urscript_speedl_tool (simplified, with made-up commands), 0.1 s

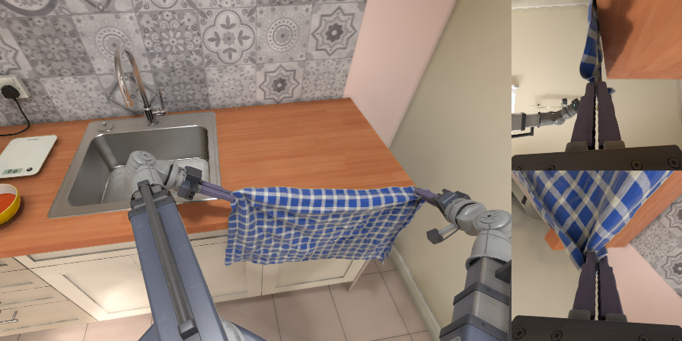R 462 593 491, -4 55 84, -63 -66 40, 3. L -70 584 473, 86 51 3, -9 10 99, 3. Camera 1611, 0 72 70, 100 0 0

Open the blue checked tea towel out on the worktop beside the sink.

right: speedl(in_tool([-0.002, 0.014, 0.003, 0.00, 0.00, 0.00]), a=5)
right: rq_move(255)
left: speedl(in_tool([-0.005, 0.002, -0.015, -0.05, -0.08, 0.03]), a=5)
left: rq_move(241)
